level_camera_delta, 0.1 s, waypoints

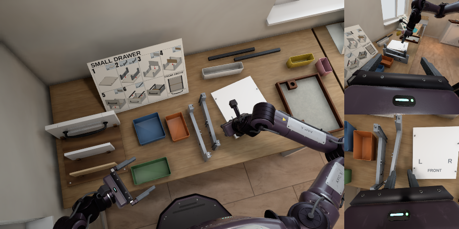R 244 1097 338, -16 94 31, 87 -1 49, 31. L -97 948 112, 78 27 56, 58 0 -81, 110. Base. Camera 1261, 1 94 33, 100 -1 0

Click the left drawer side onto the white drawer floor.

R413537515499509499500 L501501500500501501500 B500501500
